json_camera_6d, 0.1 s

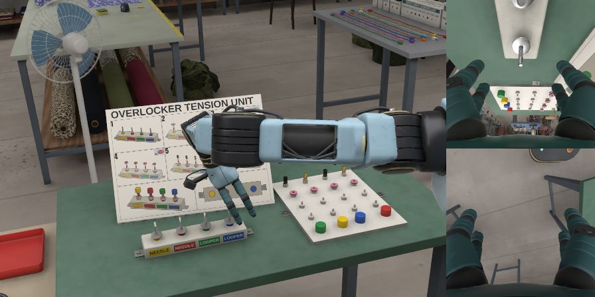R 854 -81 1221, 5 91 42, -100 4 5, 112, tips 19 -66 131, 19 66 131, -19 66 131, -19 -66 131. L 36 134 1320, 40 79 47, -26 -39 88, 95, tips 19 55 132, 19 -56 131, -19 -55 131, -19 56 131. Base. Camera 770, -5 -90 -42
{"right": {"position": [0.854, -0.081, 1.221], "rotation": [-0.027, 0.423, -0.906, -0.998, 0.038, 0.047], "gripper": 0.112, "thumb": [0.019, -0.066, 0.131], "index": [0.019, 0.066, 0.131], "middle": [-0.019, 0.066, 0.131], "ring": [-0.019, -0.066, 0.131]}, "left": {"position": [0.036, 0.134, 1.320], "rotation": [-0.880, 0.472, -0.047, -0.258, -0.392, 0.883], "gripper": 0.095, "thumb": [0.019, 0.055, 0.132], "index": [0.019, -0.056, 0.131], "middle": [-0.019, -0.055, 0.131], "ring": [-0.019, 0.056, 0.131]}, "base": [0.000, 0.000, 0.000]}

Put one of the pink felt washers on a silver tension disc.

{"right": {"position": [0.854, -0.081, 1.221], "rotation": [-0.027, 0.424, -0.905, -0.998, 0.037, 0.047], "gripper": 0.112, "thumb": [0.019, -0.066, 0.131], "index": [0.019, 0.066, 0.131], "middle": [-0.019, 0.066, 0.131], "ring": [-0.019, -0.066, 0.131]}, "left": {"position": [0.050, 0.097, 1.313], "rotation": [-0.880, 0.473, -0.047, -0.257, -0.391, 0.884], "gripper": 0.077, "thumb": [0.019, 0.044, 0.132], "index": [0.019, -0.045, 0.131], "middle": [-0.019, -0.043, 0.131], "ring": [-0.019, 0.045, 0.131]}, "base": [0.000, 0.000, 0.000]}
